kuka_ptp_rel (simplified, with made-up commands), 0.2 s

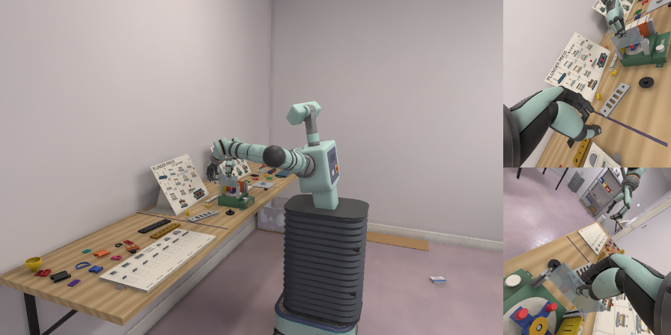R joints 80 20 -33 75 111 -103 -2, 542 59 187, 2 4 -100, -5 100 3, 0, tips 13 33 105, 20 46 105, 6 45 106. L joints 119 113 -103 113 128 -61 8, 465 388 251, 0 0 -100, -88 48 0, 23, tips 12 -22 105, 20 -57 105, 6 -57 105. Torso joints 189. Base. Camera -334 1812 687, 38 -90 -22, -92 -39 1

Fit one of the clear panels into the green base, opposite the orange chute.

R: PTP_REL {A1 -0.41, A2 -0.16, A3 -0.06, A4 -0.08, A5 -0.43, A6 0.30, A7 -0.43}
L: GRIP(22.6)
